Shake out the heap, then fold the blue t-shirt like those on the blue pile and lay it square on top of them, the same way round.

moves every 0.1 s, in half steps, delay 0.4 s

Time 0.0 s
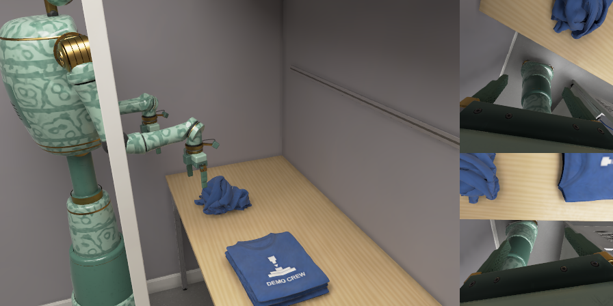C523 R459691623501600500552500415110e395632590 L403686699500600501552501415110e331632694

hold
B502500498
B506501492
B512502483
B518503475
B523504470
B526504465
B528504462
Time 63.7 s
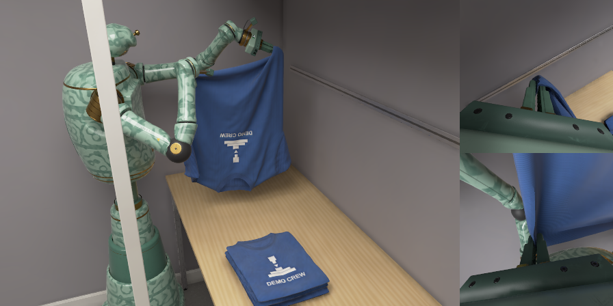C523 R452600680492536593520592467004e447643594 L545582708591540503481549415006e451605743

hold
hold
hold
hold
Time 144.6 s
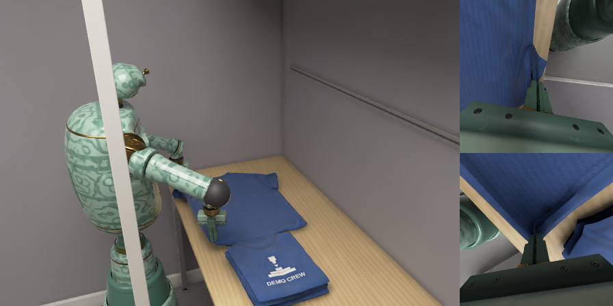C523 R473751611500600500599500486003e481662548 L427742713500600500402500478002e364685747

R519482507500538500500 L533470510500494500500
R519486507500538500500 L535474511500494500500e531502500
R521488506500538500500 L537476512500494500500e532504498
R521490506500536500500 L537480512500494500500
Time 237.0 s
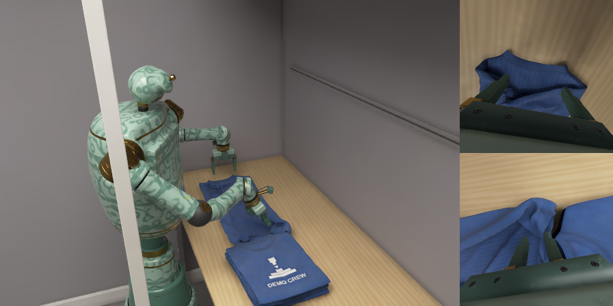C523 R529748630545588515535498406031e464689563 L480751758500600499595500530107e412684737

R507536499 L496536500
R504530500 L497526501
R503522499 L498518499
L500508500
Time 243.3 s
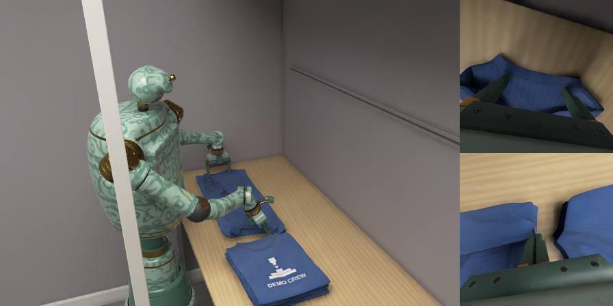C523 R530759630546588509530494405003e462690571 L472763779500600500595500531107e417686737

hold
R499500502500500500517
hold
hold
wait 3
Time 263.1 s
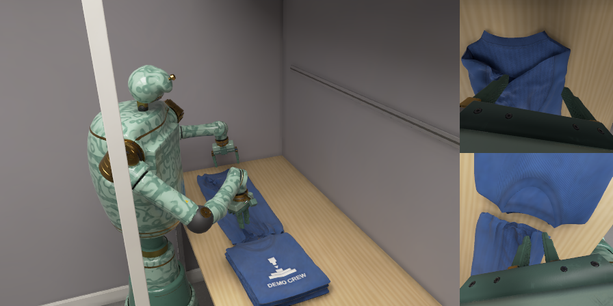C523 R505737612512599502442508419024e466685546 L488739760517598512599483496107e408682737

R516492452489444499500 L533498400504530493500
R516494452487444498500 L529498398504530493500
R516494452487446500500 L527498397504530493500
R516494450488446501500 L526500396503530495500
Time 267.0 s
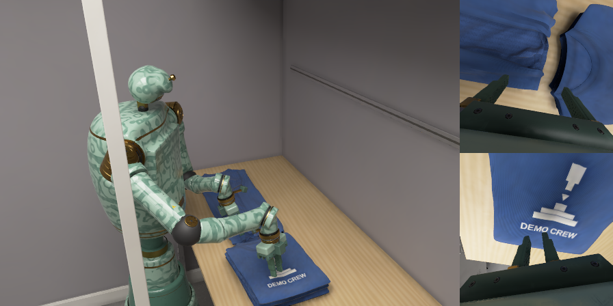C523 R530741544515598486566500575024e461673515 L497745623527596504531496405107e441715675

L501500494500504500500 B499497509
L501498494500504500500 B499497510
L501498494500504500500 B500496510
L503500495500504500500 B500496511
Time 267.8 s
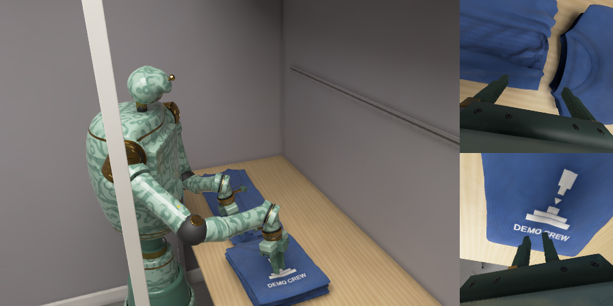C523 R533741548516598487562500578024e465673515 L497745622527596504531496405107e439714674

L503500490500506500500 B499495516
L503500490500506500500 B500495516
L503500490500506500500 B500494517
L504498488500508500500 B499494518
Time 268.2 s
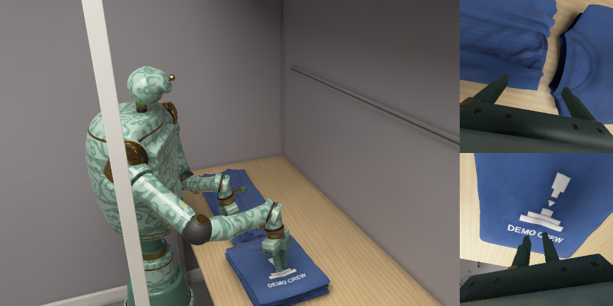C523 R535741551516598488559500581024e469673516 L497745622527596504530495405107e438714673

L504498488500508500500 B499494518
L504498488500508500500 B500494519
L504500488500508500500 B500493520
L505500487500508500500e513496505 B500493520
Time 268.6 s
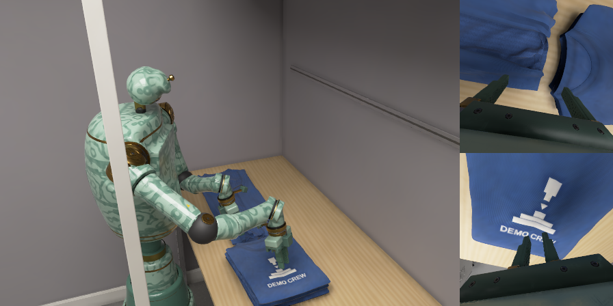C523 R538741555517598489555500584024e474673517 L497745623527596504531496405107e436714672

L505498487500508500500 B499493521
L504498488500508500500 B499493521
L502500487498508499500 B500493522
L505500485498508499500 B500493522
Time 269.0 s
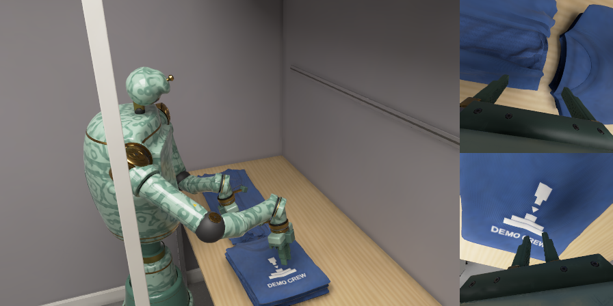C523 R540741560518598490550500587024e479673518 L497745622527596504530496405107e435713671

L507500486500510500500 B499492523
L504498484500510500500 B499492523
L503498486500510500500 B500492524
L505500487500510500500 B500492524
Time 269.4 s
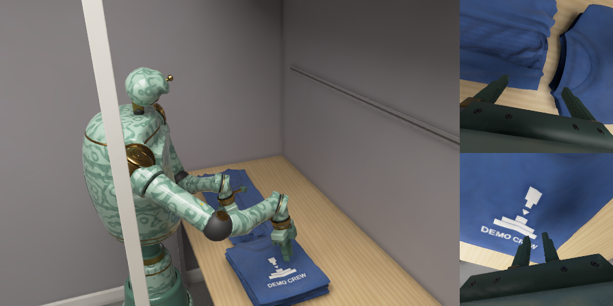C523 R543741566518598491544500590024e485673520 L497745623527596504531495405107e433712670

L505500485500510500500 B499492524
L504498484500510500500 B499492525
L504498484500510500500 B499492525
L505500485498510499500 B500492525
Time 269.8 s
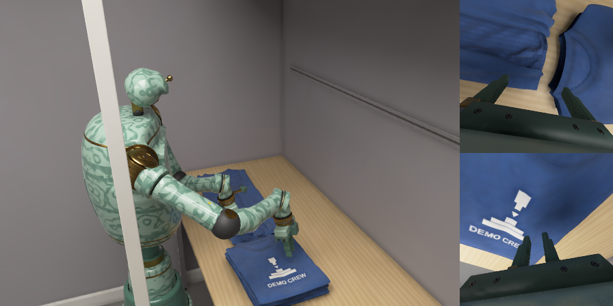C523 R546741572519598492538500593024e491673523 L497745623527596504530496405107e431712667

L505500485498510499500 B500491525
L505500485500510500500 B499491525
L505498482500510500500 B499492526
L504498484500510500500 B500492526
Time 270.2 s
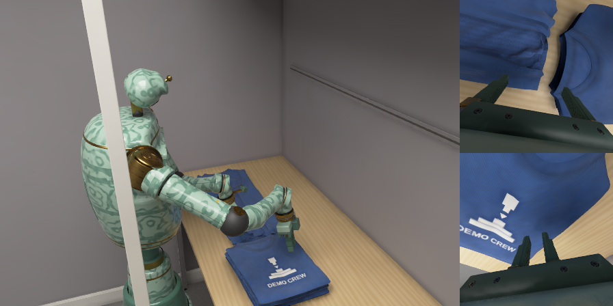C523 R548741579519598494531500595024e497673526 L497745622527596504530496405107e428711665

L505498487500510500500 B500491525
L505500485500510500500 B499491525
L505500482500510500500e513494505 B499491526
L504498484500510500500 B499492526
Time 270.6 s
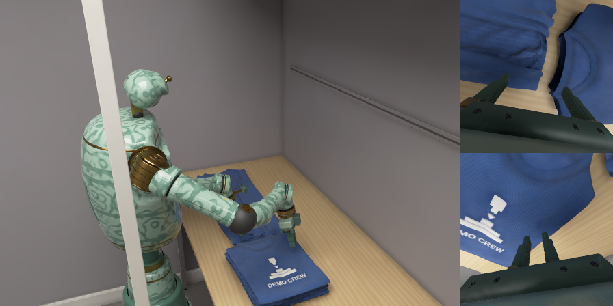C523 R549741587520598495523500597024e503673529 L497745622527596504531495405107e426710663

L505498485500510500500 B500492526
L505500485498510499500 B500492525
L506500483498510499500 B499491525
L504498484500510500500 B499491525
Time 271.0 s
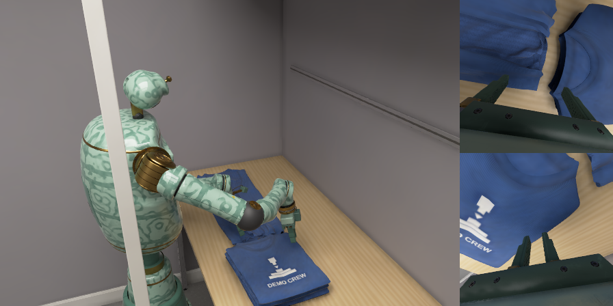C523 R551741594520598497516500599024e508673533 L497745622527596505531496405107e424709660

L504498484500510500500 B500492525
L505500487500510500500 B500492524
L505500487500510500500 B499492524
L504498484500510500500 B499492524
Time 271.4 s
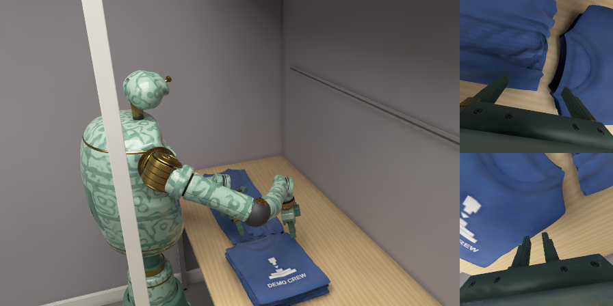C523 R551741602520598498508500600024e514673538 L497745622527596504531495405107e422708658

L504498484500510500500 B500492524
L505498485500510500500 B500492523
L507500486500508500500 B499493522
L505500487500508500500 B499493522
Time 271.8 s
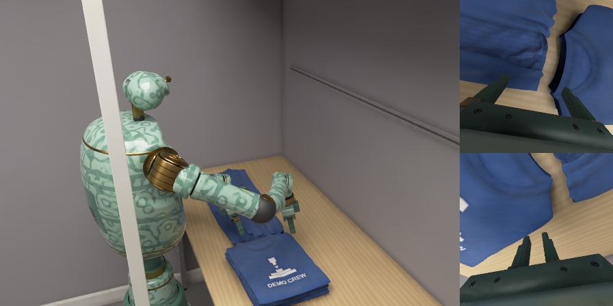C523 R551741609520598500501500600024e518673542 L497745622527596504530496405107e420708655

L502498487500508500500 B500493522
L502498487500508500500 B500493521
L505500487500508500500 B499493520
L505500487498508499500 B499493520
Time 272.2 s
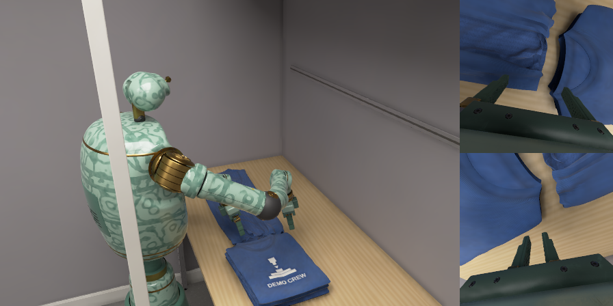C523 R551741616520598501494500600024e522673547 L497745622527596504531496405107e419707652

L503498486498508499500 B500493520
L504498488500508500500 B500494519
L505500491500508500500 B500494518
L503500490500506500500 B499494517
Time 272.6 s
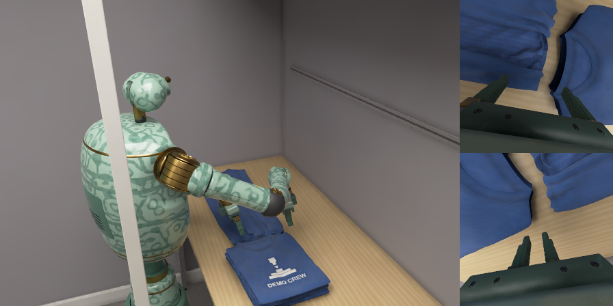C523 R550741622520598502488500599024e526673551 L497745622527596504531496405107e417706649

L501498489501506498500 B499494516
L502498487501506498500 B500495516
L503500490500506500500 B500495516
L504500493500506500500 B500495515
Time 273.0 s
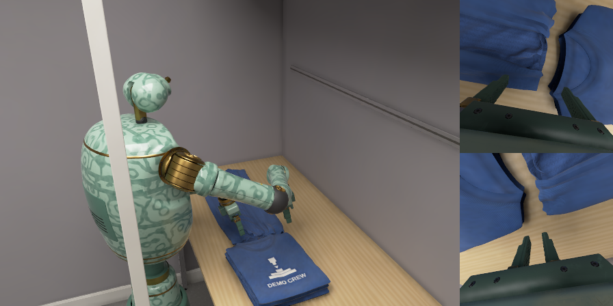C523 R549741627520598503482500598024e529673555 L497745623527596504530495405107e416706647

L502498492500506500500 B500496513
L502498492500506500500 B499496512
L502500492 B499496512
L502500492500504500500 B500496511
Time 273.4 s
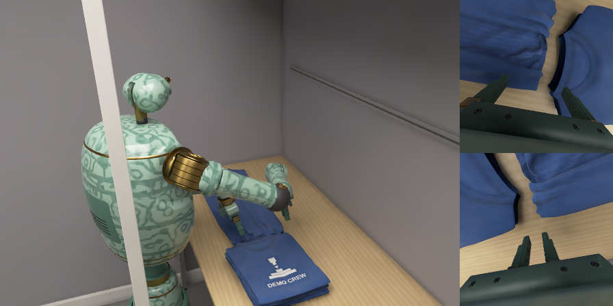C523 R548741631520598504478500598024e531673558 L497745622527596504531496405107e415706645

L503500495500504500500 B500497510
L503498495500504500500 B500497509
L501498494500504500500 B500497509
L501498494 B500497508
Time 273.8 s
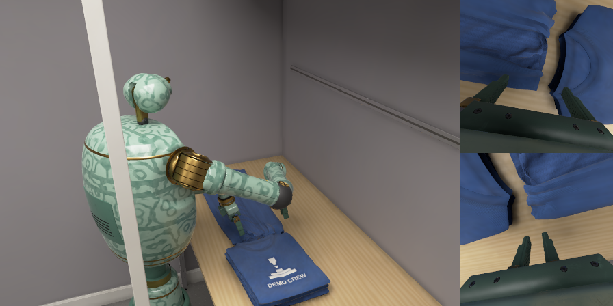C523 R547741635520598505474500597024e533673562 L497745622527596504531496405107e414705643

L500500496500502500500 B500498506
L502500496500502500500 B500498505
L501500498500502500500 B499498505
L499498497 B499499504
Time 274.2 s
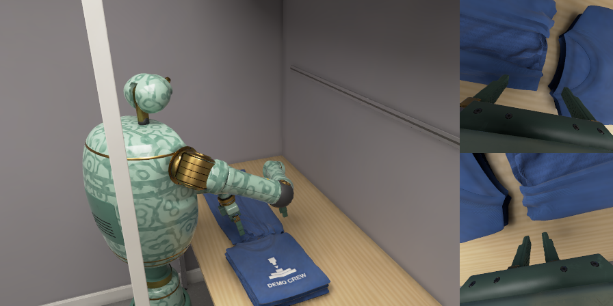C523 R546741638520598506471500596024e534673564 L497745623527596504531496405107e414705642

L499498497 B500500503
hold
L500500500500502500500
hold
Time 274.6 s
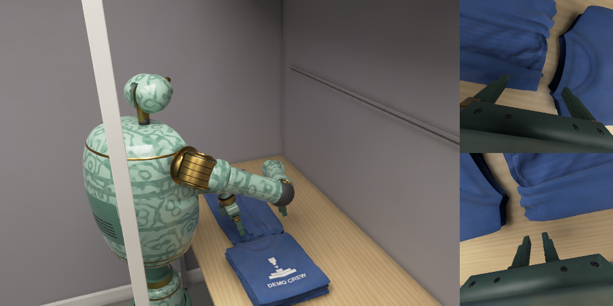C523 R545741639519598506470500595024e534673565 L497745622527596504531496405107e414705641

hold
hold
R497508496501500503509 L500504500500500504460
R495518493502498505500 L501510498502498510460
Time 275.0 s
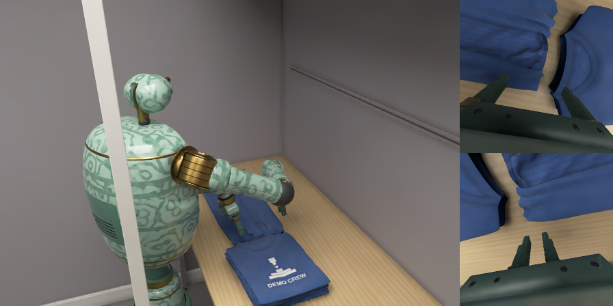C523 R545741640519598506470500595024e534673565 L497745623527596504531496405107e414705641

R492530489503498508500 L502516496504498513460
R490538488503498513500 L502522496504498518466
R492542489503498513500 L499528497505498521500
R492542489504498513500 L499532497505498521500e537480489
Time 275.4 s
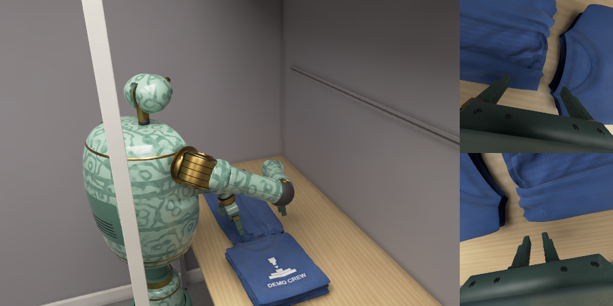C523 R545742639518598506469499595033e534674565 L497746623525597504531497405071e415704640

R493542492504498513500 L500534496503498520500e538474501
R495544493504498511500 L499534497503498517500e537472503
R497544496502498505500 L499538497500498513500e529476504
R497540496501498503500 L499540497498498508500e525478504
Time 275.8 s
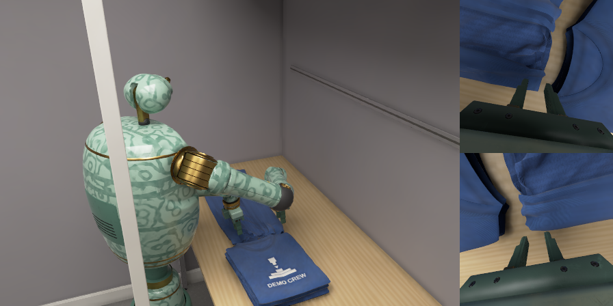C523 R543749637511599508468496595033e533677563 L497750622513599508532503405033e420702637

R496532498499500502500 L501532498497498505500e519484503
R498522499 L501522498e513488502
L498512499
R499506497
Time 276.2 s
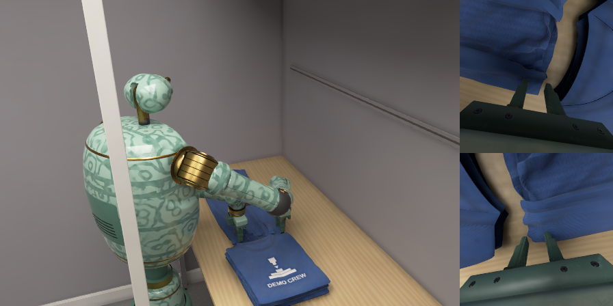C523 R543759636503599510467491594033e531681563 L497758621500600510532509406033e428697637

hold
L500504500499500502500
hold
L500502500500500500497
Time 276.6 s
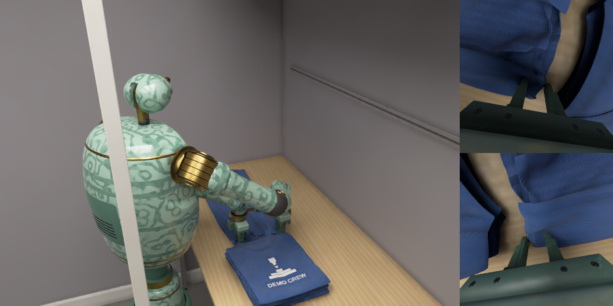C523 R542763636502599510467491594033e529683564 L497763621498600509533509406033e431694637

L500502500498500499496
hold
L498504499498500499503
hold
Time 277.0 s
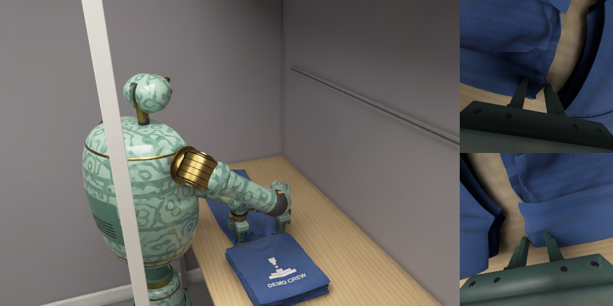C523 R542763636502599511467491594033e529683564 L497763621497600509533509406032e431694637

hold
hold
R500506500497500501490 L497502501499500502490
R501506498497500501490 L497502501499500502490
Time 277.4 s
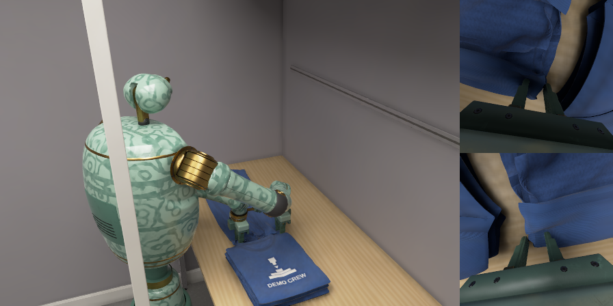C523 R542763636502599511467491594033e529683564 L497763621498600508533509406033e431694637

R500506496498500499490 L500504500500500500490
R500506496498500499490 L500504500500500500490
R500508496498500499492 L500504500500500500491
R502508496498500499493 L500504500500500500493
L498504499498500499494
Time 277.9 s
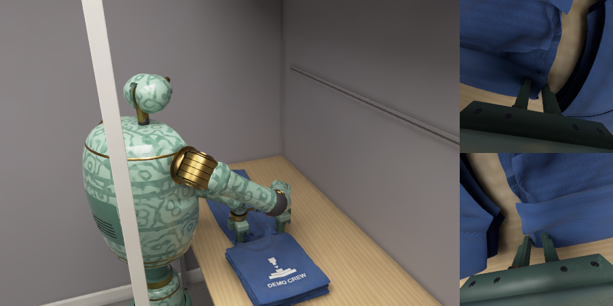C523 R542763636502599511467491594016e529683564 L497763621497600509533509406019e431694637

L498506499
L498506499499500502500
hold
hold
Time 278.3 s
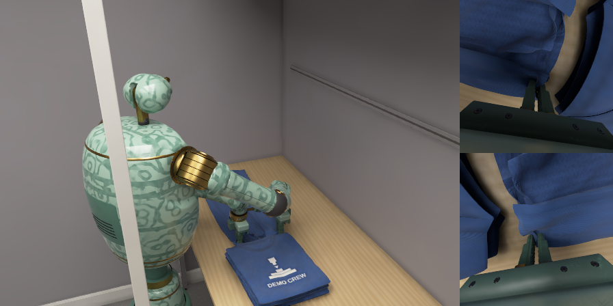C523 R542763636502599511467491594008e529683564 L497763621498600509533509406005e431694638

L500506500500500500490
hold
hold
hold
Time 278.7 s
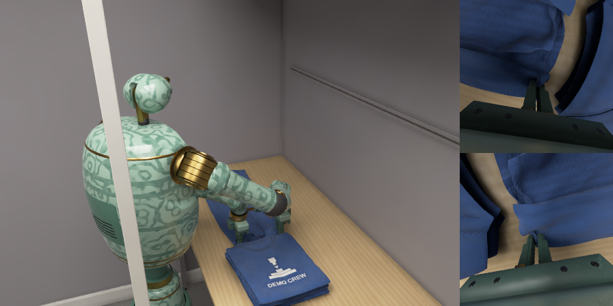C523 R542763636502599511467491594008e529683564 L497763621497600509533509406005e431694637

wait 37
R504498497500500500500 L497496501501500498500
R504488502 L496484504502500496500
R502472510505500498500 L493468510505500494500
R500460518508500497500 L491456513510500489500
R498456521508500497495 L487454520514502489500
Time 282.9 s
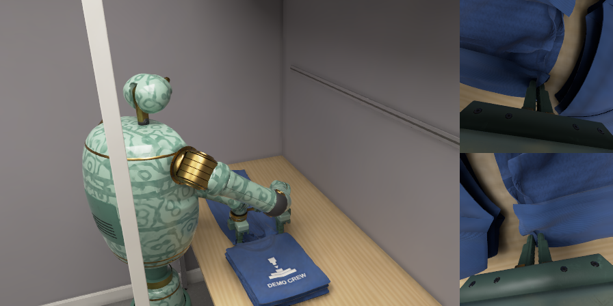C523 R542763636502599511467491594008e529683564 L497763621498600509533510406004e431694638

R498458526510502498500 L488458528513502491500
R497460532510502498500 L488462532513502493500
R495464536510500498500 L486464536513502493500
R493468537510500498500 L485468539513502491500
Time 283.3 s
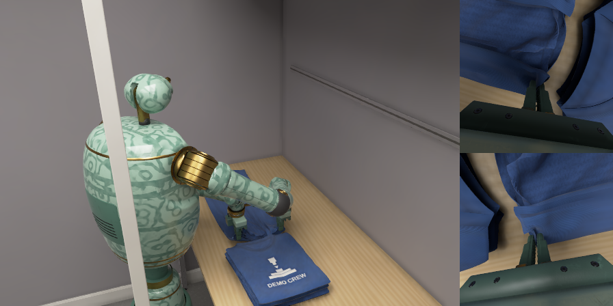C523 R542756639503599515467487594005e531680562 L496756623504599514533512406004e426697643

R493472537510500498500 L486474540513502493500
R494478533507500499500 L487480534509502496500
R494484524506502501500 L492486525506502496500
R496492512504502500500 L495494513
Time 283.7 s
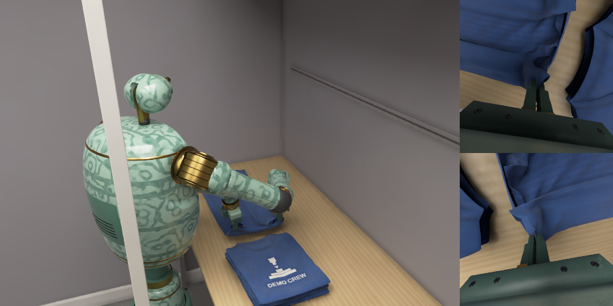C523 R542749645504598521468482593003e532679563 L494748629510597522532518407004e422697647

L498498504503500499500
hold
hold
hold
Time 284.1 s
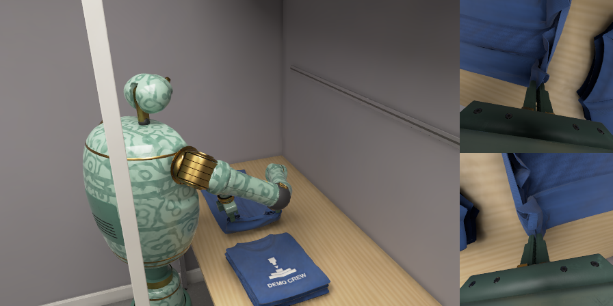C523 R540744652505596526468476592003e531678567 L491744637515595529532523408004e418698652

hold
hold
R500494500 L500494500e502490505
R500484500e497486501 L500484500e502480505
R500472500e495476502 L499474502e500472500
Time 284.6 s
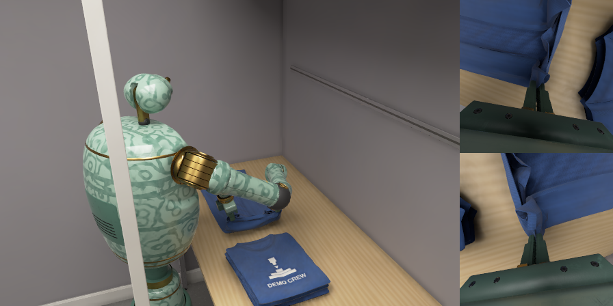C523 R541744652505596527468476592003e531678566 L491744637515594529532523408004e418698652

R498466499e493470501 L498466499e499464497
R498458499e493462501 L498458499e499458497
R498450499e494458499 L498450499e499454497
R500444500e494456499 L498446499e499452497
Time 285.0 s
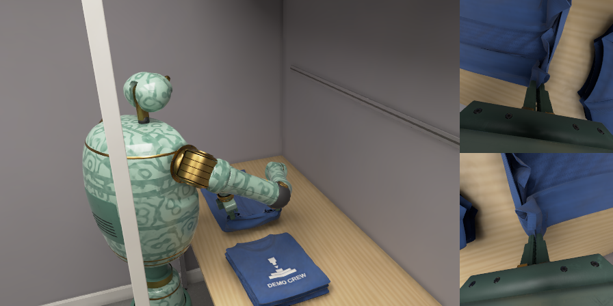C523 R541741652505596527468476592003e531675567 L491741637515594529532523408004e418694653

R497450501e493458501 L500452500e499452497
R498458499e493458501 L500458500e499454497
R500460500e493458501 L500460500e499454497
R500454500e496456500 L498454499e499454497
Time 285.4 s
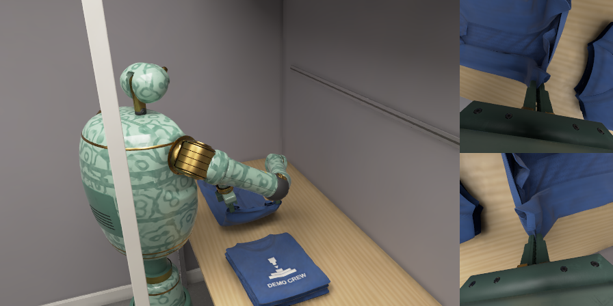C523 R541732652505596527468476592003e530668566 L491732637515594529532523408004e418687653

R498454499e496458500 L498456499e498454499
R498456499e496460500 L498456499e500454500
R500460500e495460502 L500458500e501456498
R500458500e496460500 L500458500e499458497
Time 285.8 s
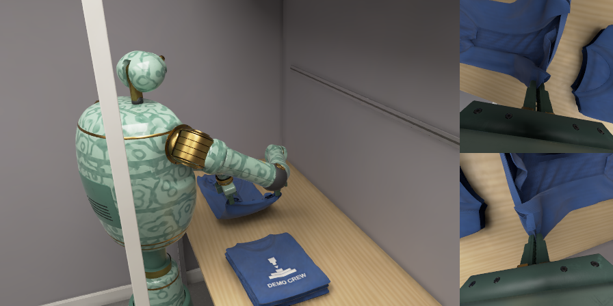C523 R541723652505596527468476592003e528659567 L491722637515594529532523408004e418677652

R501458498e496460500 L500460500e499458497
R498458499e496460500 L498458499e499456497
R498456499e495458502 L499456497e501454498
R500456500e495458502 L498456499e500454500
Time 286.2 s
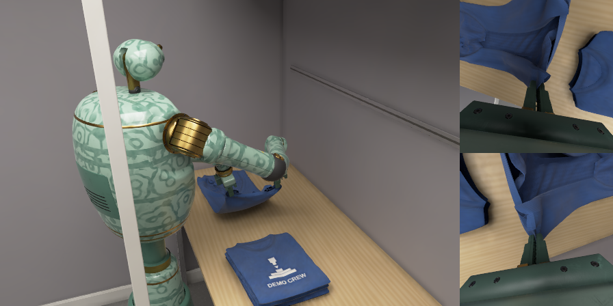C523 R541712652505596527468476592003e527648567 L491712637515594529532523408004e417665652

R500456500e495458502 L500456500e500456500
R500456500e497460501 L500456500e500456500
R498458499e497460501 L500458500e501458498
R499460497e496462500 L498460499e498458499
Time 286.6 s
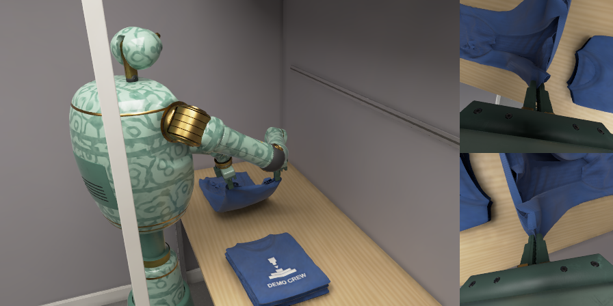C523 R541703652505596527468476592003e526639567 L491703637515594529532523408004e417656651

R499458497e496460500 L498456499e500456500
R500454500e497458501 L498454499e500456500
R500458500e496460503 L500458500e501458498
R500466500e494464504 L500466500e499458497
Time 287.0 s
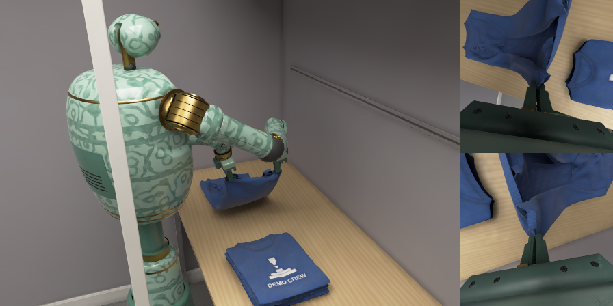C523 R540695652505596527468476592003e525632567 L491695637515595529532523408004e417649651

R498476499e492472503 L500476500e500464500
R498486499 L498486499
L498494499
hold
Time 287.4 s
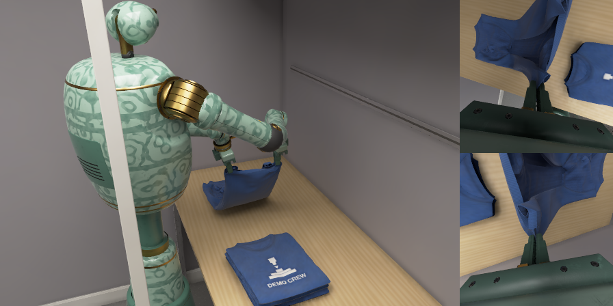C523 R541687652505596527468476592003e525624567 L491686637515594529532523408004e417639651

hold
hold
hold
hold
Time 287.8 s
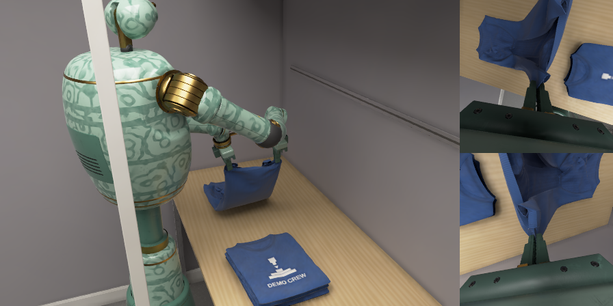C523 R541684652505596527468476592003e524620567 L491684637515594529532523408004e417635651

hold
R501498498 L501500498
R503498495 L502500496 B500500502
R504498488500502500500 L504498493500502500500 B501500506
R506498483500504500500 L505498489500504500500 B501500509
R511498479500504500500 L507498486500506500500 B501500511
R514500473500506500500 L509498482500506500500 B502500513
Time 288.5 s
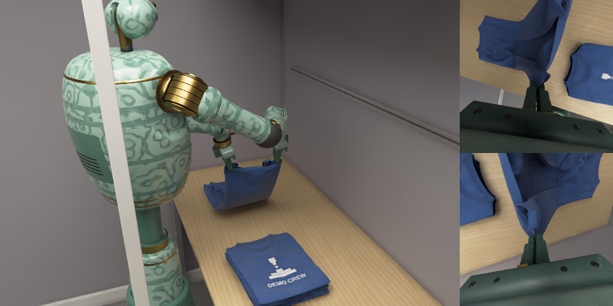C523 R541684652505596527468476592003e524620567 L491684637515594529532523408004e417635651

R515498467500506500500 L512498477500506500500 B502501516
R518498464500508500500 L514500476500506500500 B502501518
R517500462500508500500 L513498475501508498500 B502500520
R519500458500508500500 L514498473501510498500 B502500521
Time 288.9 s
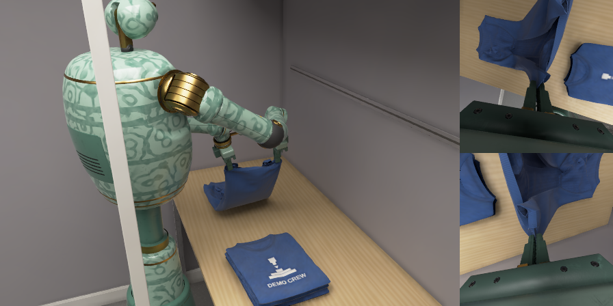C523 R541684652505596527468476592003e526621566 L491684637515595529532523408004e417634650

R521498455500508500500 L516498472500510500500 B503501522
R521500455500510500500 L517498471500508500500 B503501523
R520500456500510500500 L516498472500510500500 B502500523
R520498456499508502500 L514500471500510500500 B502500523
